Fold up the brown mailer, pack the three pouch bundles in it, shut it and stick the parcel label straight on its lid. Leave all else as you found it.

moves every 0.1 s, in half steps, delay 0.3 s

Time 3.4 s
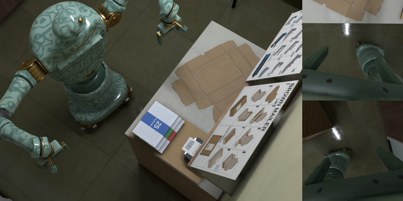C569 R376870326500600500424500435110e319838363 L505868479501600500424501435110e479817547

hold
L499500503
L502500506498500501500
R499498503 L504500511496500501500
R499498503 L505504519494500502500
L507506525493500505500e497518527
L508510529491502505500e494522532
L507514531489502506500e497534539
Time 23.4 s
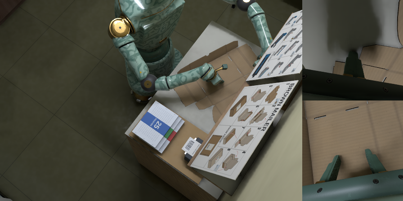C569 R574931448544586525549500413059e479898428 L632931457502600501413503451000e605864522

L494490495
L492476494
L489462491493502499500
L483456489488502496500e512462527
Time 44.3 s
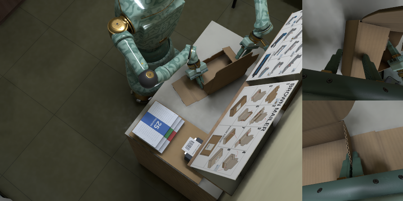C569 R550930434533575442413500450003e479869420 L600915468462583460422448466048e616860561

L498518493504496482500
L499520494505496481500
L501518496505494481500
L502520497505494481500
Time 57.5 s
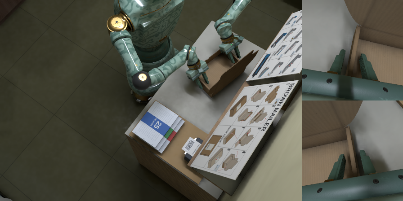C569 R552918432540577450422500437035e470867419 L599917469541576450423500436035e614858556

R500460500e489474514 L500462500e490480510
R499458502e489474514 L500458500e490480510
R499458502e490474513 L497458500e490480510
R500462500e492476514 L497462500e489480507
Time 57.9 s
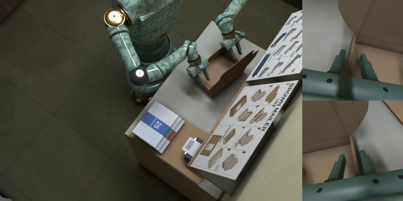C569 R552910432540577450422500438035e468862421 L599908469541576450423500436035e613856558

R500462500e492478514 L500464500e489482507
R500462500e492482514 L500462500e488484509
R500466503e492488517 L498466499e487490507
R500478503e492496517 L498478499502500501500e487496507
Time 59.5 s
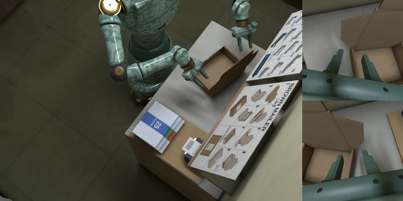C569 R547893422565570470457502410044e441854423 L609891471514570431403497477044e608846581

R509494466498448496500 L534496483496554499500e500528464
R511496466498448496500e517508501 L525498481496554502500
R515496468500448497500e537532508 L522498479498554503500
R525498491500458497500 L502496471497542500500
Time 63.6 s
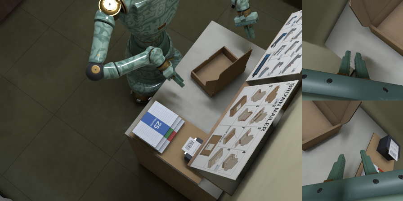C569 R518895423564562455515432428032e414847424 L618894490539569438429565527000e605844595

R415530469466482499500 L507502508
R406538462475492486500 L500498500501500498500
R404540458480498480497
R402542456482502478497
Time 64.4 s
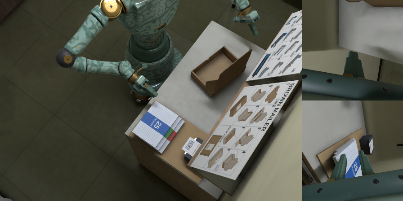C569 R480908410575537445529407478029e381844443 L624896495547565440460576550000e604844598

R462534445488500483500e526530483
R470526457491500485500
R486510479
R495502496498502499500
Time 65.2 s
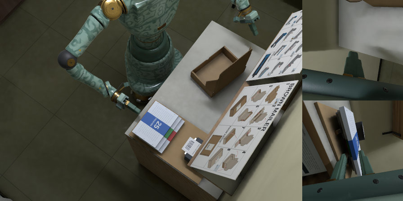C569 R464919395580513442511401492029e384850441 L624896495547565440460576550000e604844598

R542500469
R539498472500500500493
R526498483500500497500
R508500493498500496493
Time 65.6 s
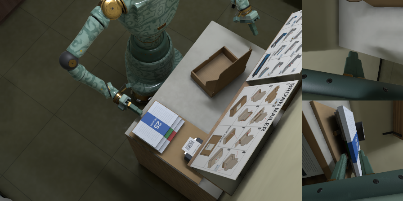C569 R467919392581513442511401492029e386851439 L624896495547565440460576550000e604844598

R500500500498500496500
R499502502497500495494
R500502500495500493500
R500502500495500496496
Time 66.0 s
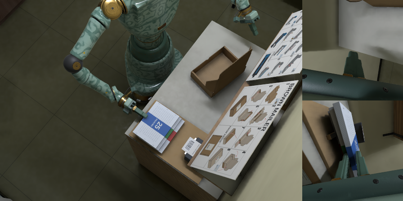C569 R473919388581511443509401493016e390854437 L624896495547565440460576550000e604844598

hold
R499494502501500498496
R499478502498500496500
R502464507497500495500
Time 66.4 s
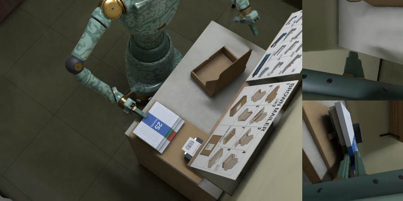C569 R473920388582507442506400497011e392856437 L624896495547565440460576550000e604844598

R528460532498500496497
R556464562500502500497
R571472581500504503497e515506491
R577478590502508501497
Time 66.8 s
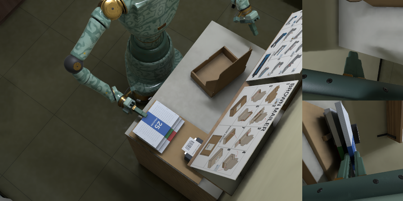C569 R473916389582504442504400498010e390855437 L624896495547565440460576550000e604844598

R577482596502510501497
R576486600503512502497
R578486602503514502497e572572493
R578488602500516503500e587584502
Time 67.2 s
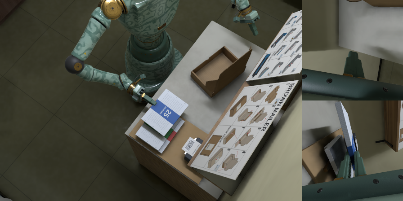C569 R488910405579506439504400496010e393856436 L624896495547565440460576550000e604844598

R578488602500514503500e596594520
R576488600503514502500e600598538
R579486597503512502500e606596553
R586486595502510501497e612588567
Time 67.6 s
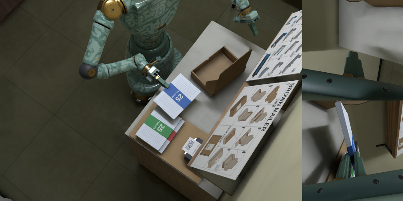C569 R507907430570510429507400493010e413877437 L624896495547565440460576550000e604844598

R593490588503506502497e615568570
R603492583505502504497e617546568
R606492578506498502497e615528567
R607492574506498502497e609514568
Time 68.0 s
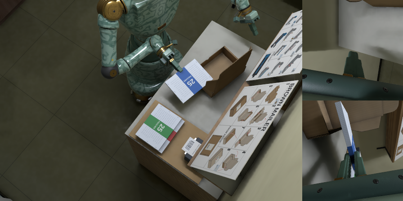C569 R523905448563513424508401490010e431893447 L624896495547565440460576550000e604844598

R605496551509498507497e601498556
R595498528511498509497e584484538
R559500513508498503497
R518500504503498500497
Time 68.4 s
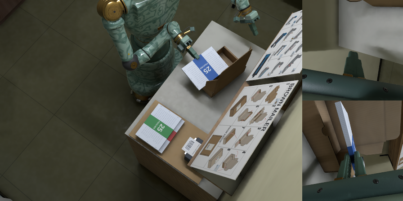C569 R549904467561520423513402485010e462900465 L624896495547565440460576550000e604844598

R500498500500498500497
hold
hold
R509508492509498505500
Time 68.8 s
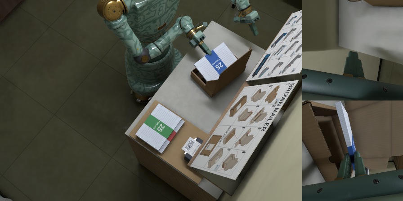C569 R559904469561526425516403480010e468898468 L624896495547565440460576550000e604844598

R519518482519496512500
R523530474520498516500
R520538475519500515497
R515534481513500510497
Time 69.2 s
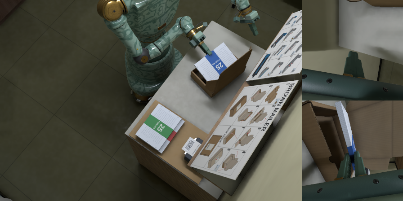C569 R561905468561532427520405475010e469897467 L624896495547565440460576550000e604844598

R510524487508500506512
R506512492511498509500
R504502495517498514509
R499494502522500520500e515494507
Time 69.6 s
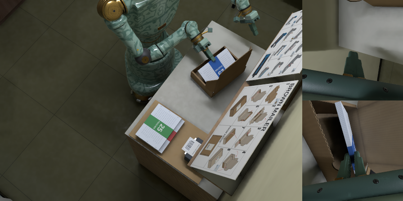C569 R565913463557546432529411464011e471896466 L624896495547565440460576550000e604844598

R493488509524500521500
R486480517519500515500
R479470524
R466452540492502494500
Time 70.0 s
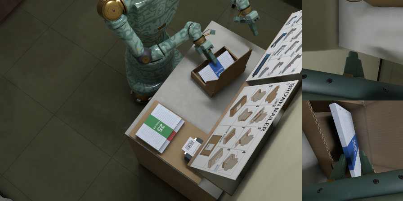C569 R566914462552559439538420454031e472895467 L624896495547565440460576550000e604844598

R451442546480500484500
R430466501479494478500e433518463
R414502448483490476500e390502401
R405518420486488476500e364482378
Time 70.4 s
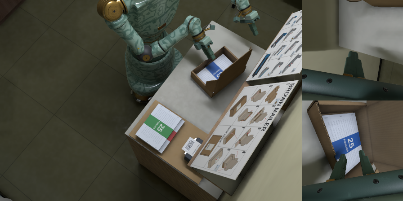C569 R560905470551563442540423451031e471899473 L624896495547565440460576550000e604844598

R404520422486486479500e357460388
R399522428486488482500e353446408
R395524433487490485500e356438434
R394526435485492486500e360434454
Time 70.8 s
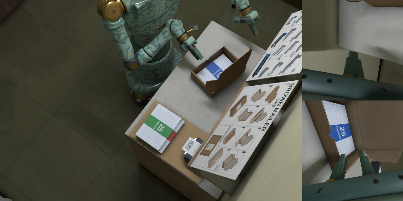C569 R544904461563548439530412462031e452898457 L624896495547565440460576550000e604844598

R395524436485494486500e373428471
R401524432487494487500e385424484
R405524423489494489500e401426494
R410526414491496493500e417430499
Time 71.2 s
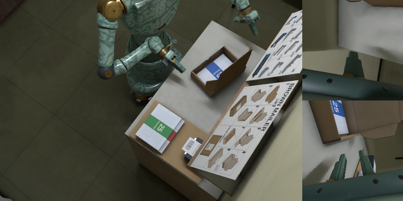C569 R521909446573532440521406475031e420885441 L624896495547565440460576550000e604844598

R415526408491498495500e435436502
R417524408490498497500
R416524406491498498500
R417524408492498497500
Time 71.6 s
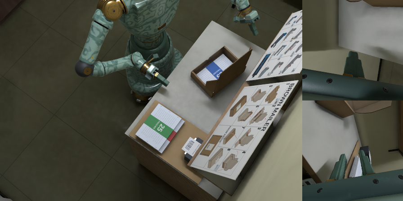C569 R500915429578521441514402483031e397869439 L624896495547565440460576550000e604844598

R420522407492498497500
R440518420
R458514434
R467510441
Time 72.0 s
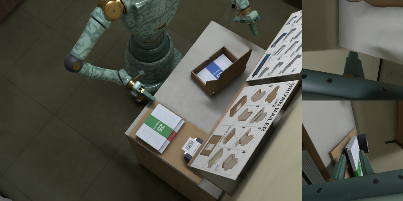C569 R479921406580514442511401491031e387858441 L624896495547565440460576550000e604844598

R470508444
R480506464
hold
hold
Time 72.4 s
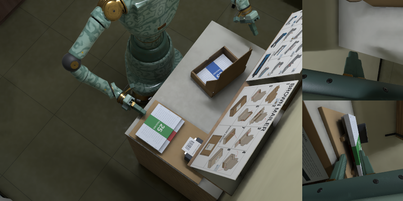C569 R469924392581514442511401492030e387857441 L624896495547565440460576550000e604844598

R498506496
R498504499
R498496509
R499486517
R515488507500500500500
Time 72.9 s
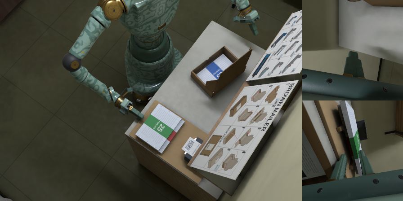C569 R468924389581513443511401492029e387857440 L624896495547565440460576550000e604844598

R531496486e520508488
R542500475e529512482
R542500472500500500493
R524500483498500499500
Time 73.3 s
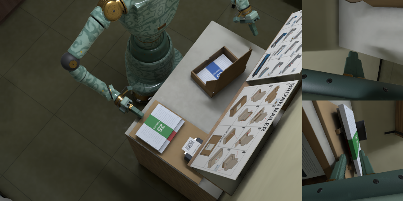C569 R469922391580514442511401492031e386856441 L623896495547565440460576550000e604844598

R508498493497500498500
R502500501498500496493
R500502500497500495500
R500502500495500493493
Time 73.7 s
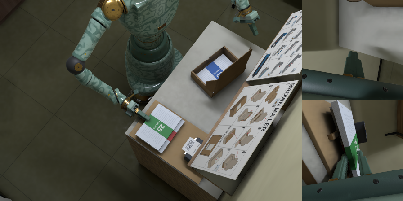C569 R477923385581512442510401493024e392859438 L624896495547565440460576550000e604844598

R499500502497500495500
R499500502498500496496
R499496502
R499480502500502497496
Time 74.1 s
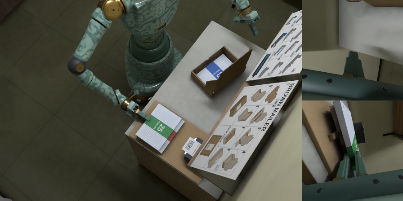C569 R477923385581507442506400496012e393862438 L624896495547565440460576550000e604844598

R502462507498502496504
R528450529497500498500
R554450557
R566458577500502500500
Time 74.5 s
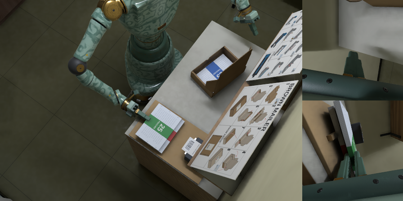C569 R477920386581505441504400497010e392860438 L624896495547565440460576550000e604844598

R569466590502506501500
R569476600502510501500e528532494
R571484607502512501500e546552493
R571486607503514502500e559570503
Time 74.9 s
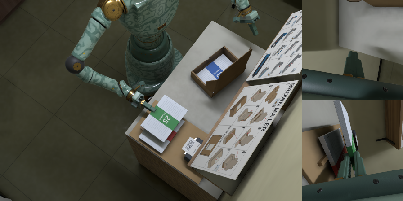C569 R488911398579505439504400497010e392860439 L624896495547565440460576550000e604844598

R570486608503514502500e570584514
R569488610500514503500e583594527
R570488608500514503500e594600543
R574486606503514502500e603598560
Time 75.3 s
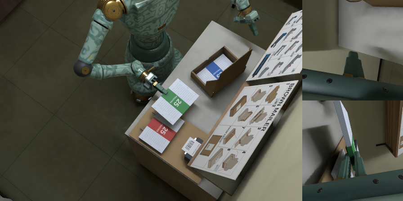C569 R502908419573508432506400494010e400870438 L624896495547565440460576550000e604844598

R578488602503512502500e607588571
R591490591503506502500e614568571
R603492583506500502500e618546567
R608492579506498502500e618528567
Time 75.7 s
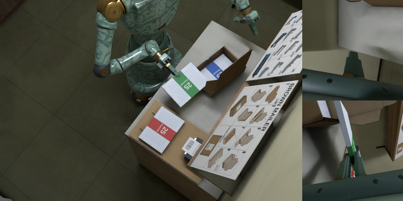C569 R518905442565512425508401491010e420892447 L624896495547565440460576550000e604844598

R609492575506498505500e615514570
R606496553509498507500e604498556
R596498530511498509500e589486539
R558500510
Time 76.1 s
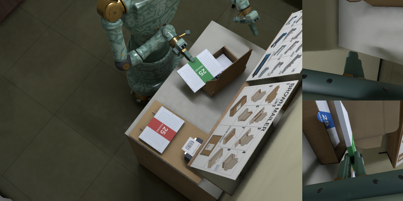C569 R543904463562517423511402487010e452904468 L624896495547565440460576550000e604844598

R519500502503498500500
R501498498501498498500
R498498499
R501500498
